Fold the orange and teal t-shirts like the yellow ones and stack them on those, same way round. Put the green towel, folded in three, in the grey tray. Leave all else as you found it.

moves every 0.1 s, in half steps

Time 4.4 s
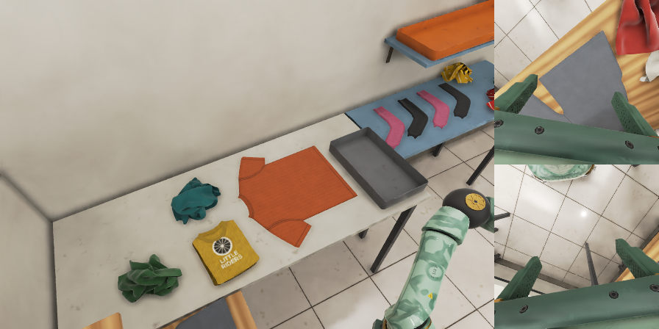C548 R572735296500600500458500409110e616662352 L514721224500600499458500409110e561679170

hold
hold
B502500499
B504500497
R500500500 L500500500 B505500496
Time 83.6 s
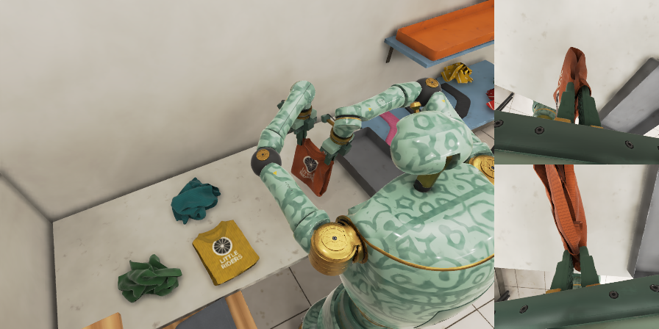C548 R560719440487599509575504566011e633665464 L537719465505599490575503566007e502680407

R485500484500478500500 L467498466498480501500
R485500484501476502500 L467498466500480500500
R485500484501478502500 L466500464500478500500
R485498484500478500500 L468500464500478500500
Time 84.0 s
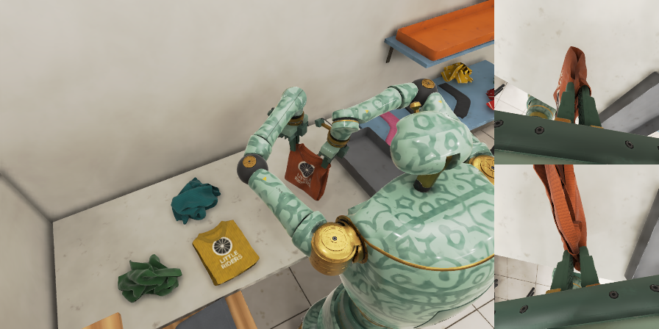C548 R556720437486599507563504577011e630665463 L530720457506599491563503577007e492679401

R483498484500478500500 L471498465500478500500
R483500484500478500500 L471498465498478501500
R483500484500478500500 L468500464498478499500
R483500484500478500500 L468500464499478498500
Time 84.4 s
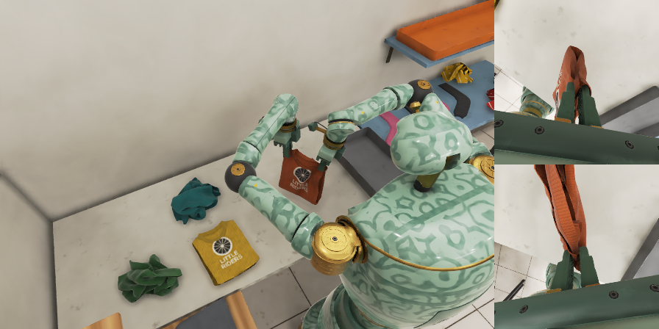C548 R552720433485599504550504587011e627665462 L523720450507599492550504587007e484678393

R481500487500478500500 L470498463500478500500
R481500487500478500500 L470498463500478500500
R481500485501478502500 L472500462500480500500
R479500485501478502500 L472500462498480501500
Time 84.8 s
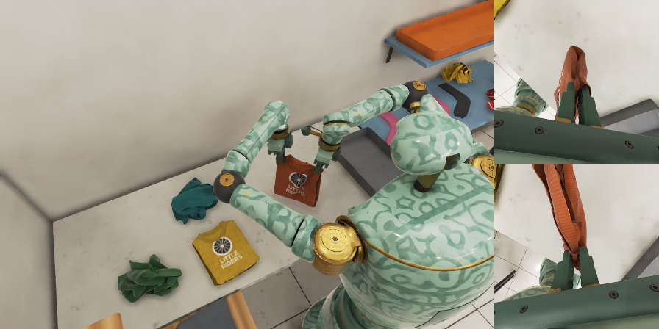C548 R548720431485599502535504594011e623665460 L517720442509599494535503594007e476678384

R479498485500478500500 L472500462498478501500
R481498487500480500500 L472500462500478500500
R481500487500478500500 L474498462500478500500
R478500488500478500500 L474498462500478500500
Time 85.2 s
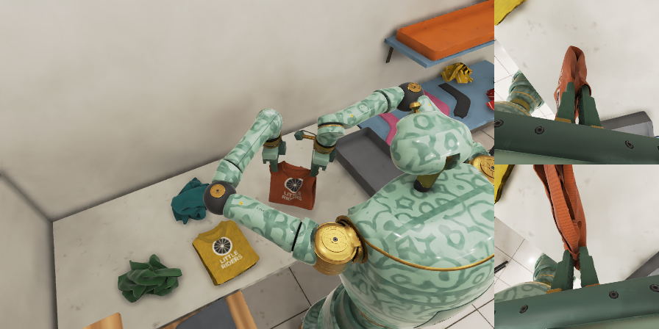C548 R544720428485599499520504598011e618665458 L511720434509599495519503598007e471677375

R477500486500478500500 L475500464500480500500
R478500488500480500500 L475500464498480501500
R480500487501480502500 L477498463498480501500
R482498489501482502500 L481498470500482500500
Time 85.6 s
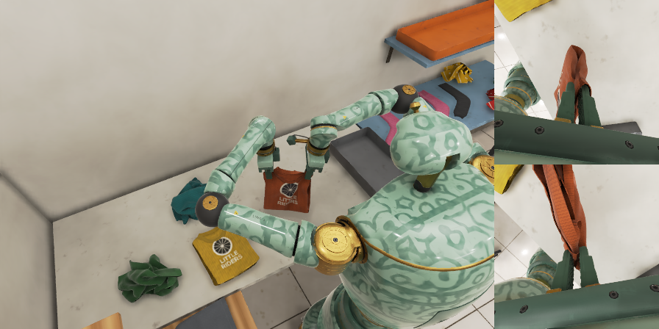C548 R539720425485599497504504600010e614665456 L505720426510599496504503600007e467676365

R485498490500486500500 L486500475500486500500
R490498495500490500500 L491500484500492500500
R495500497500494500500 L495498489500494500500
hold
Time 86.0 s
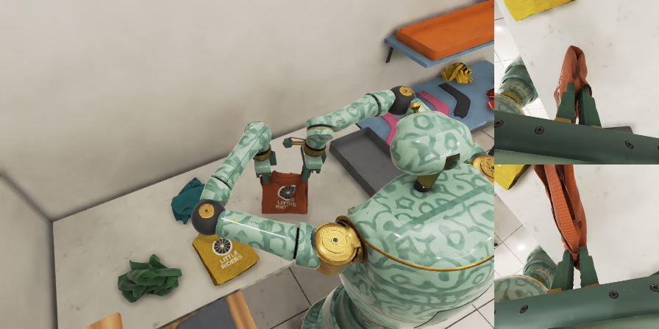C548 R536720424485599496496503600010e611665455 L503720422510599497496503600007e465677360

hold
L500500500
hold
hold
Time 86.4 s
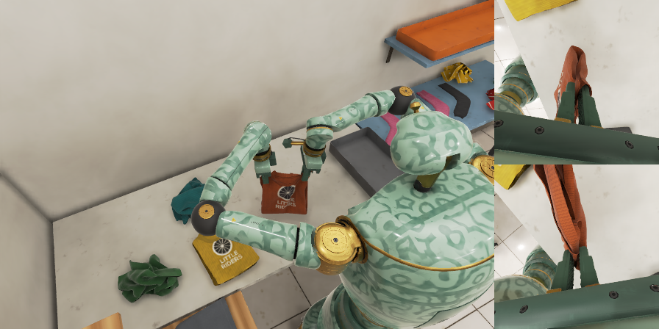C548 R536720424485599496496504600010e611665455 L503720422510599497496503600007e465677360

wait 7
B500501503
B501503513
B503507527
B504510542
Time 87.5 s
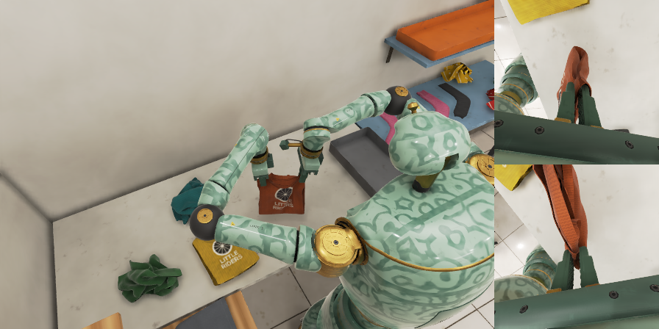C548 R532720421485599495492504600010e606665455 L499720418510599498492503600007e463677355

B504513554
B505515563
B505517569
B505518573
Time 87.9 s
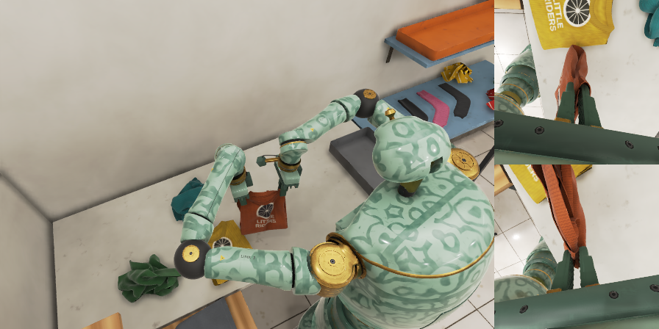C548 R513720406487599493475504597010e580665453 L481720397510599500474503597007e458677328

B506518575
B506517572
L502498499 B505516565
B504514555
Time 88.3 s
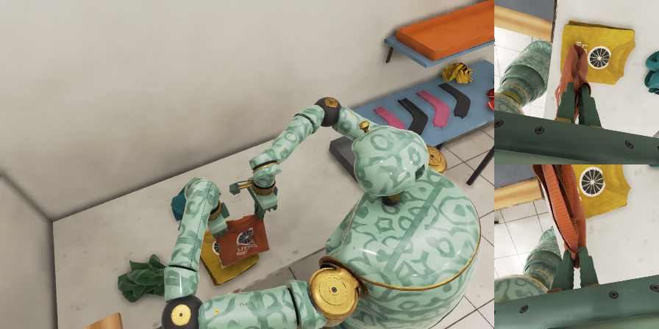C548 R495721385489599490455504589010e550665444 L465720369510599502454503589007e458677297

B504511546
R502498499 B503508532
B501504517
hold
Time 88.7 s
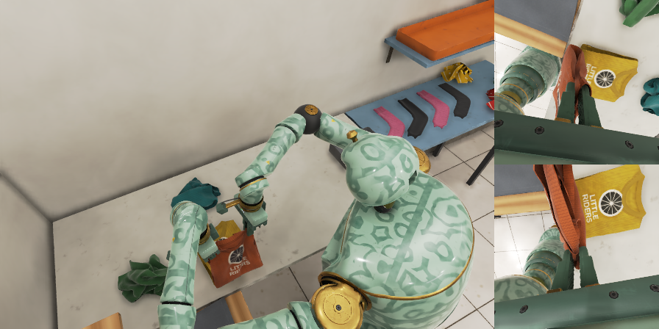C548 R488720373490599489446503584010e537665438 L460720354510599503445503584007e460677282

hold
hold
hold
hold
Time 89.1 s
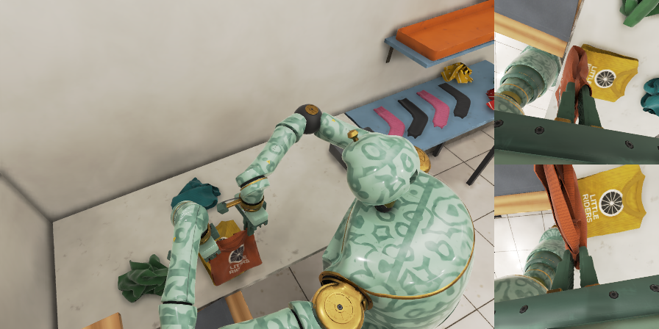C548 R488720373489599489446504584010e537665438 L461720355510599503445503584007e460677282

hold
hold
hold
hold
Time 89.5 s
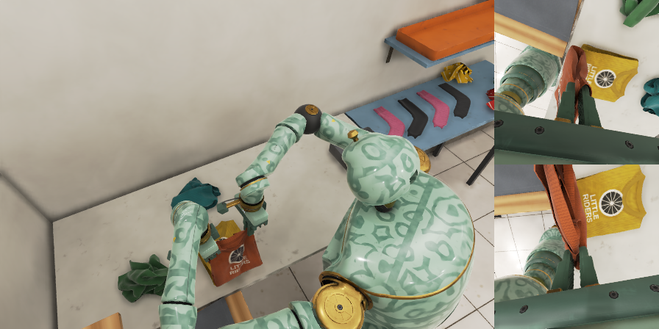C548 R488720373489599489446503584010e537665438 L461720355510599503445503584007e460677282

hold
hold
hold
hold
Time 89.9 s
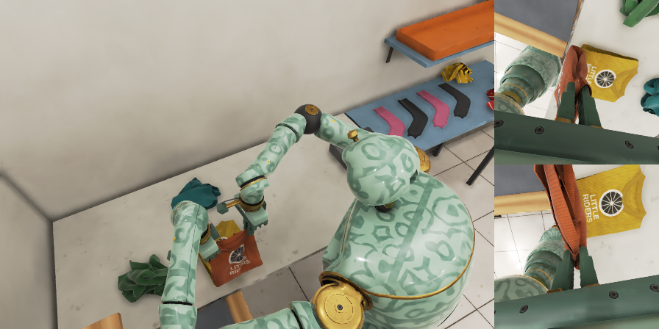C548 R488720373489599489446503584010e537665438 L461720355510599503445503584007e460677282

hold
hold
hold
hold
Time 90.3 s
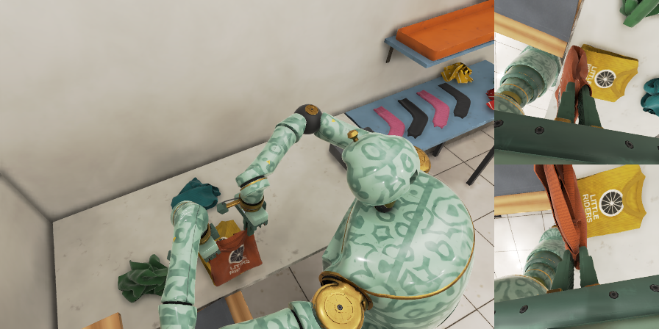C548 R488720373489599489446503584010e537665438 L461720354510599503445503584007e460677282

hold
hold
hold
R501500502 L501500502
R499502504 L499502504
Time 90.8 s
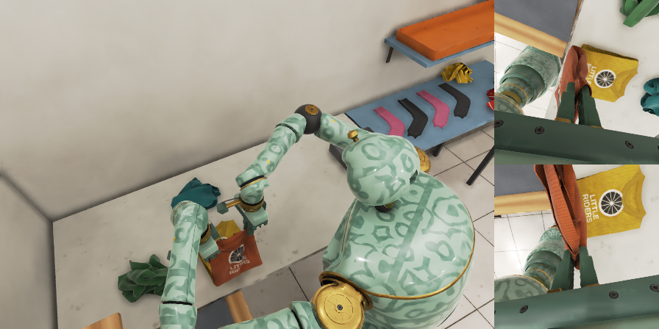C548 R488720373489599489446503584010e537665438 L461720355510599503445503584007e460677282

R497508509 L497506509
R496512514 L494510514
R495516518500502500500 L493516519500502500500
R493518519 L494518521
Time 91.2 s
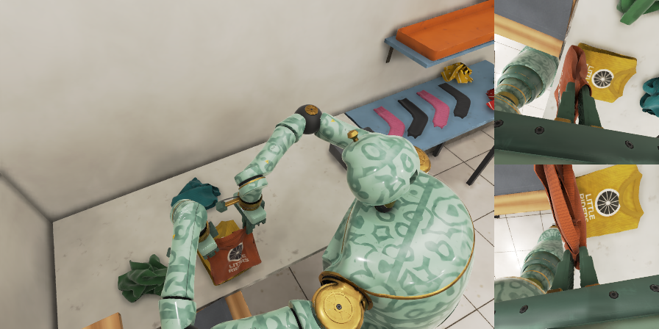C548 R487724376489599489446504584010e538666439 L459723358510599503446503584007e459678285

R493522519 L491520519
R493524519 L493524519
R492526515 L494526516
R493528512 L493528512
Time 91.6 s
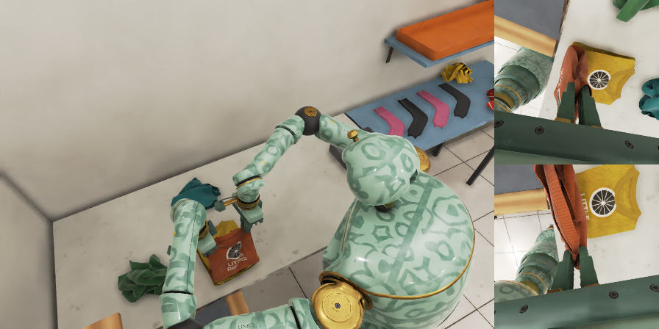C548 R485729380490599489447504584010e538669441 L457729362510599503446503584007e458681289

R495530510 L493528511
R495528510 L493528511
R492526515 L492526515
R491522519 L491522517
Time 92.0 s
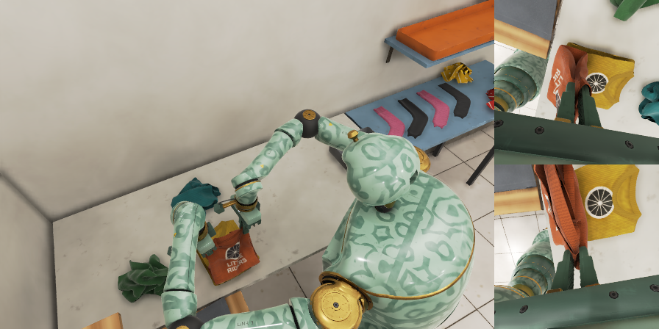C548 R483735383490599489447504584010e538673442 L455735365510599503446503584007e458685291

R488518522 L487518520
R486516523 L486518523
R486518523 L486518523
R486518523 L486516523
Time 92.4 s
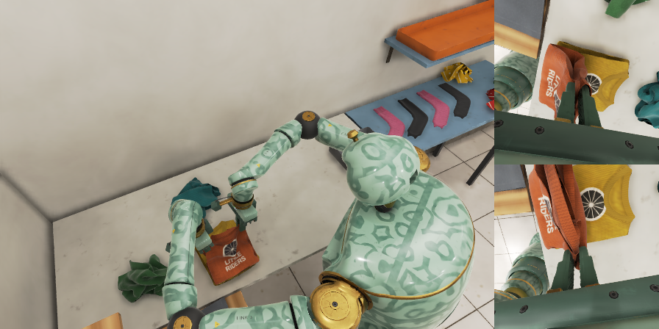C548 R480739388490599489447504584010e538676443 L452739370510599503446504584007e457687296

R488518522 L486516523
R488518522 L488518522
R487520520 L487520520
R489518520 L489520520
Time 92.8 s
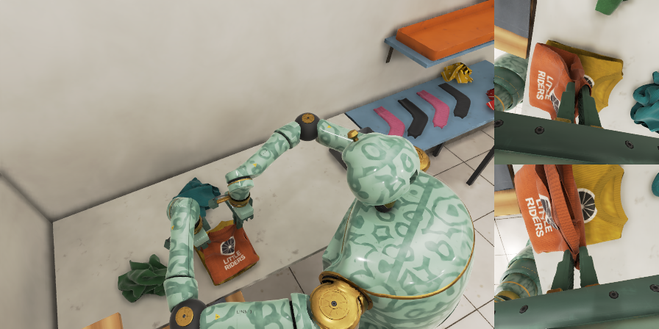C548 R477744392490599489446504584010e539678444 L449743374510599502446504584007e457690302

R492516515 L491516517
R493514512 L493512512
R496508507 L494508508
R497504505 L497504505
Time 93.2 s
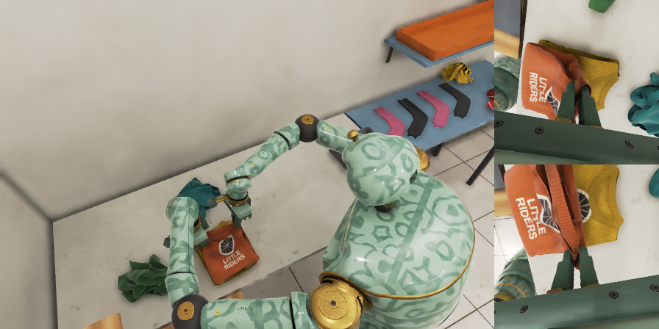C548 R476746395489599489447504584010e539680444 L448746377510599503446503584007e458692305

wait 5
R500498500
hold
hold
hold
R502498499
hold
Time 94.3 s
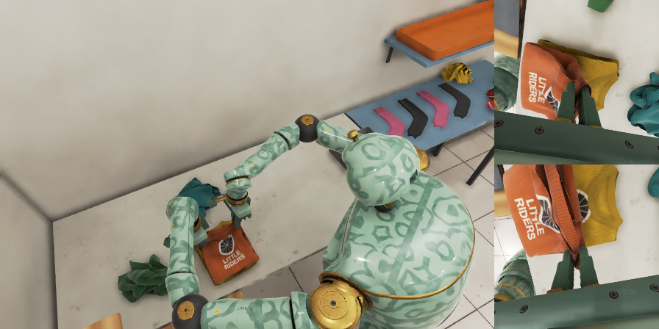C548 R476746395489599489447504584010e539680444 L448746377510599503446503584007e458692305

hold
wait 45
R500500500 L501502502
R499504502 L499504504
R498510507 L496508507
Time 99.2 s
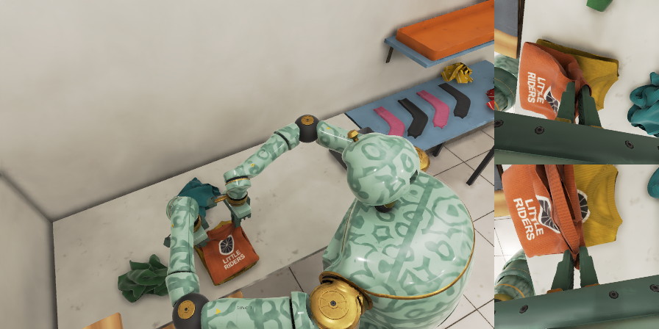C548 R475747396489599489446504584010e539681444 L447747378510599503446503584007e458692306

R495514510 L494512508
R493518512 L493518512
R492522515 L492522515
R492524517 L490524515
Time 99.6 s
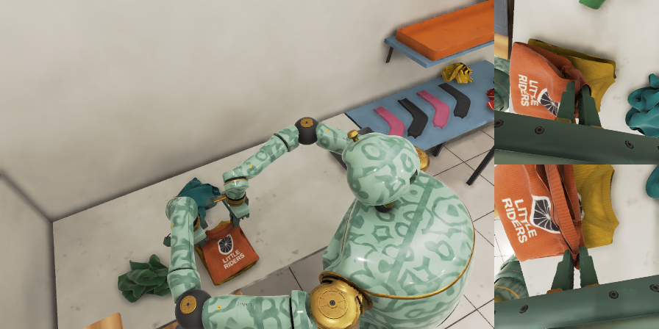C548 R473751399490599489447504584010e539683444 L445751381510599503446503584007e458695309

R491526517 L491526517
R492528515 L492528515
R492528515 L492528515
R491526513 L491528513
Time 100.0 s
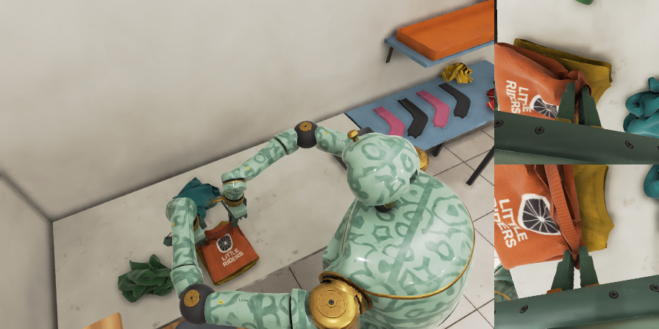C548 R471757402490599489447504584010e539687444 L443758384510599502446504584007e460698313

R493528512 L491528513
R493528512 L493528512
R495528512 L495528512
R495530510 L495528510
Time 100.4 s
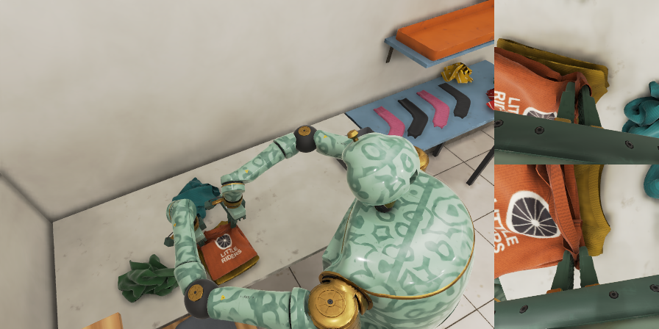C548 R470764404490599489446504584010e538691443 L442764387510599503446504584007e461701318

R495530510 L494528508
R498526507 L497524505
R499524504 L497520505
R499524504 L497516505
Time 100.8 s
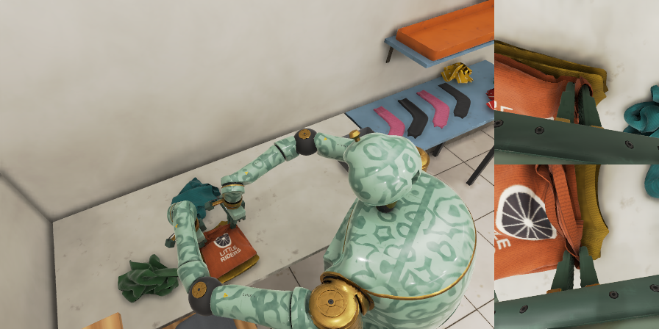C548 R469767405489599488446504584010e538693442 L441768388510599503446503584007e462704320

R499524502 L499516502
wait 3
R499518502 L499512502
R499516502 L499510502
R499510502 L499506502
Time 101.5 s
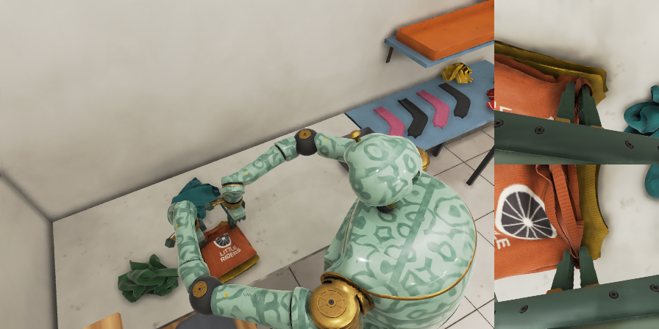C548 R469767406489599488446504584010e538694442 L441768388510599503446503584008e463704321

R499504502 L498502501500500500497
R499500502502502499500 L498498501
R499498502502502499510 L499496502500500500508
R497498503502500499505 L497496505
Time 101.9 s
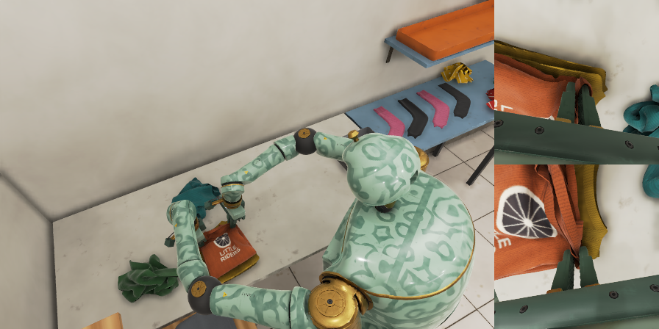C548 R469766406489599489447504585010e538693442 L441767388510599502447504584014e462704321

R495498506500500500518 L495498506502500501512
R495498510 L494498508
R493500512500500500531 L495498510500500500513
R493500512 L493498512
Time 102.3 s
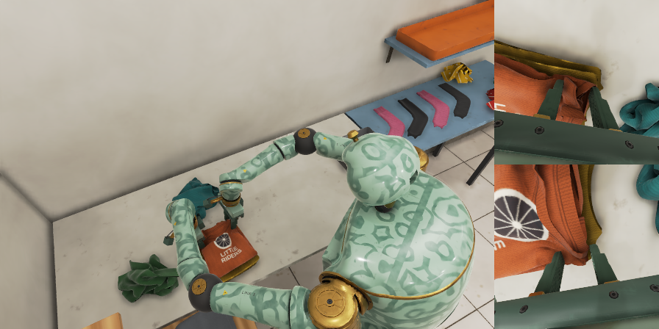C548 R468766408489599489447504584041e538693442 L440767390510599503447503584039e463703323

R493498512502500499513 L494498514500500500512
R493496512 L493498512
R493496511500500500503 L493498512501500502504
R495494510 L495494510
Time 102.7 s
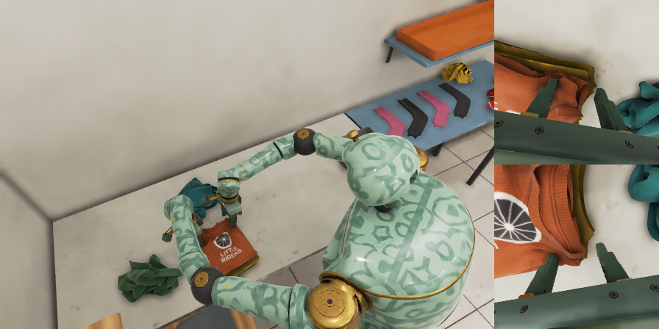C548 R466765411490599489447504584057e538693441 L438766393510599503447503584055e464703327

R496490507501500502503 L497488509500500500504
R496484507 L496482507
R497478505 L497476505
R499474502 L498472501
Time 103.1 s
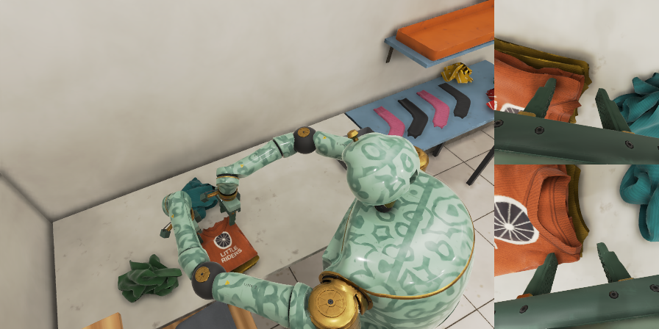C548 R465762412489599489447503584060e538691442 L437763394510599503447503584059e464701329

R500470500 L500468500
R502464499 L502464499
R502460499 L502460499
R500462500 L501460498
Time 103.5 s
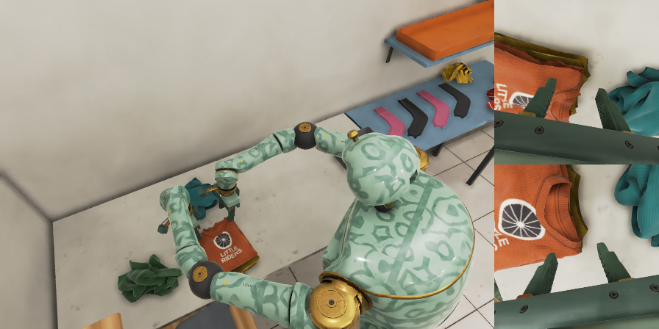C548 R465755412489599489447503584060e538686443 L437756395510599503447503584059e463697328

R500468500 L502466499
R500478500 L500476500
R502486499 L500484500
R502492499 L502492499
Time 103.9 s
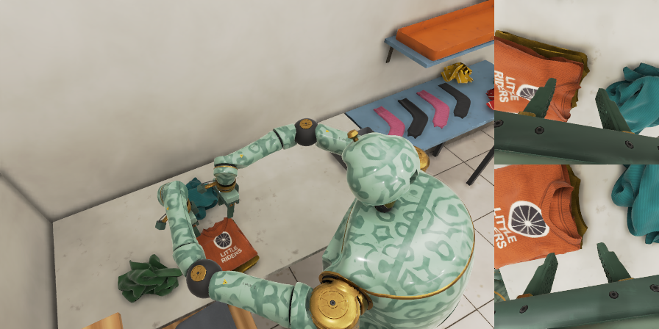C548 R465750412489599489446503584060e538683443 L437750395510599503447503584059e462695328

hold
hold
hold
B500500497
B501501487
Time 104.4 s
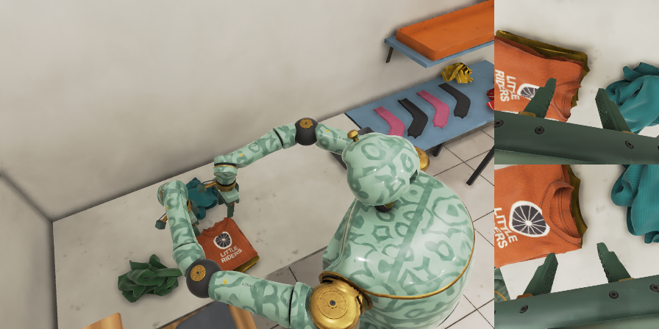C548 R465750413489599490447503585060e538683444 L437750395510599503447503585059e462695328

B503502472
B504503458
B505504447
B506504437
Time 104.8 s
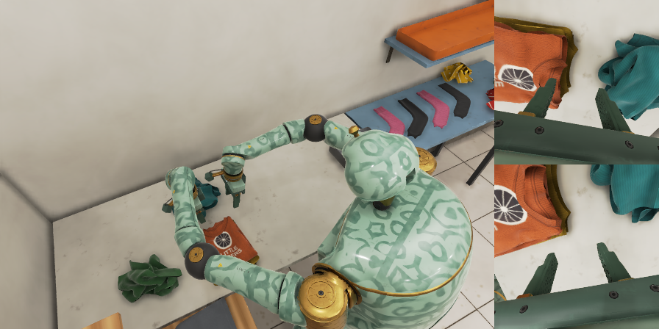C548 R472750426488599491457503590060e548683448 L442750411511599502457503590059e460695342

B507505430
B507505427
B507505425
B506504428
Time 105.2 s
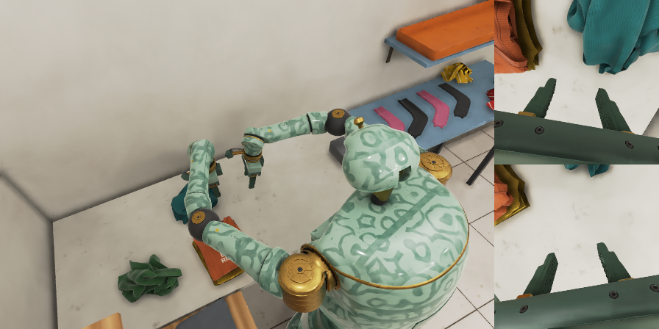C548 R489750448486599494477503597060e569683454 L457750440511599499477503597059e459695369

B506504434
B505504443
B505503453
B503502465
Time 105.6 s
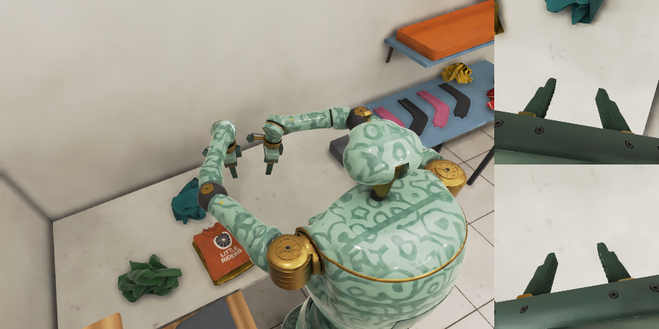C548 R507750463485599496495503600060e586683455 L474750461510599497495503600059e463695391

B502501480
hold
hold
hold
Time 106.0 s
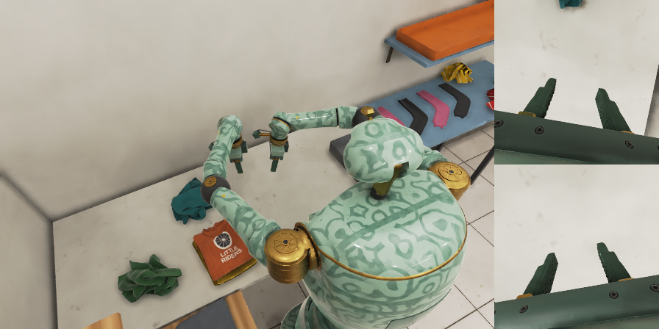C548 R510750466485599497498503600060e589683455 L477750465510599497498503600059e464695395

hold
hold
R508498500 L497498497500498500500
R520496498501498498500 L492498494501496502497
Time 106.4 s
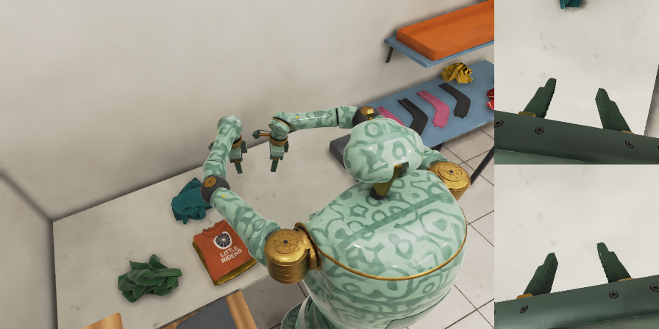C548 R511750466485599497498503600060e590683455 L477750465510599497498503600059e464695395

R537494497501494496500 L485498492501494504500
R553492497501492496497 L478500490501492504497
R572488495503488495500 L471500486501488504500
R588484495502486491497 L465500481500486506496
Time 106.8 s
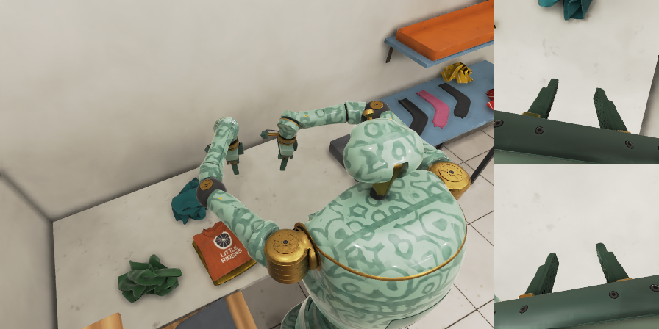C548 R522748466488599498492501600057e600680459 L472750463508600498491502600053e461694392

R596484492501486489500 L461500480500484508500
R598482492503486491500 L458502479502484508496
R599482489503484491500 L458502479502484506500
R599482489501484489497 L459502481500484506500
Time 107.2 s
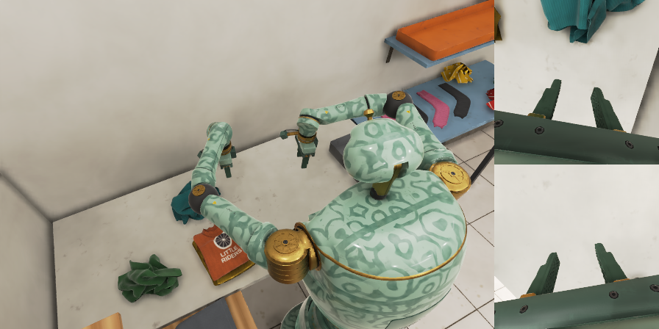C548 R543744464495600499481500598054e617674462 L463750459502600500479501598045e456694387

R597482490502486491500 L459504481499486504500
R599480489502486493500 L457508481501486502500
R597478488501486496500 L458514485501486502500
R596478486499484496500 L456518486501488502497
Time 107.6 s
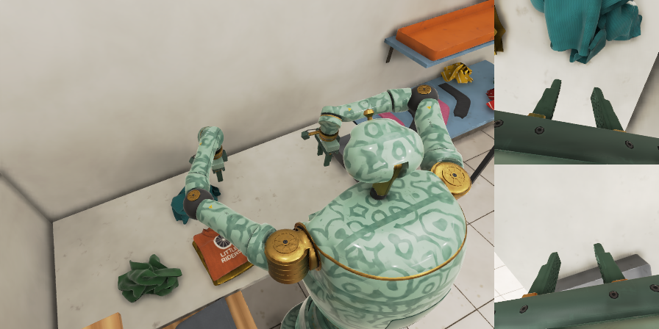C548 R563740462499600501471499596051e635669461 L454752455500600500469500595045e453695383

R596478486499484498500 L457522490500488500500
R592480487499486498500 L456522492500488500500
R580482487499488498500 L460522493500490500500
R562484490498490499500 L469518495500492500500
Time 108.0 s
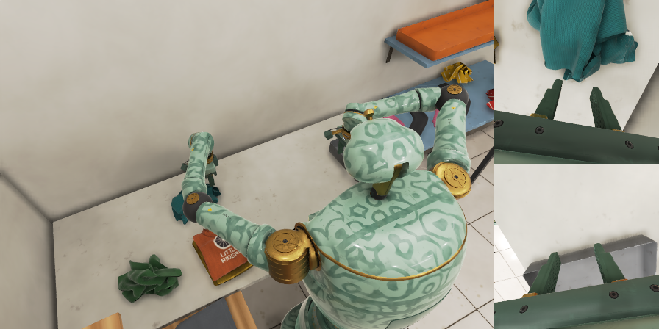C548 R582736460499600501461499592051e654667455 L445757453500600500461500592042e452697382

R541488492498494499500 L480514497500494500500
R525492495499496498500 L487508500
R514496498
hold
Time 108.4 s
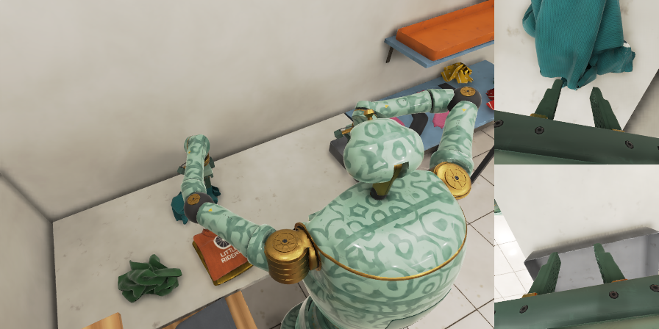C548 R589735459500600500458500591051e660666452 L442760453500600500458500591042e453698382

hold
hold
L499500496
L496502493501498502496
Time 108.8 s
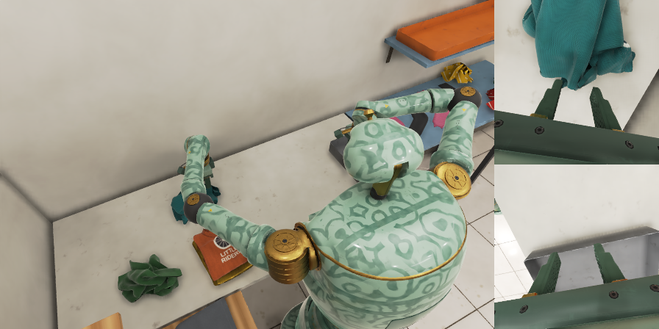C548 R589735459500600500458500591051e660666452 L442760453500600500458500591041e453698382

L493508490
L492512488500500500497
L492514488
L495516491
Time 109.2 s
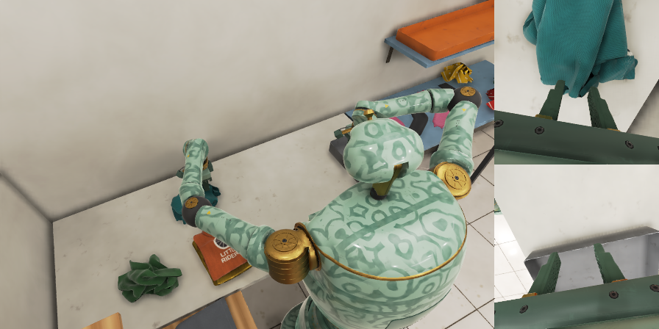C548 R589734459500600500458500591051e660666452 L440763451500600500458500591035e451699380

L496518495
L499518496
L499520498
L502520499
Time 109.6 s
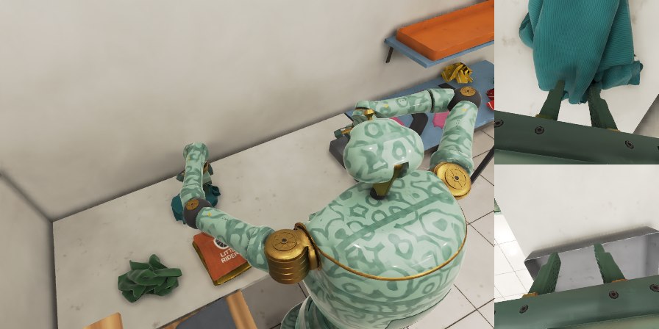C548 R589734459500600500458500591051e660666452 L440767450500600500458500591035e452701380

L502520499
L500518500
L500514500
L500510500
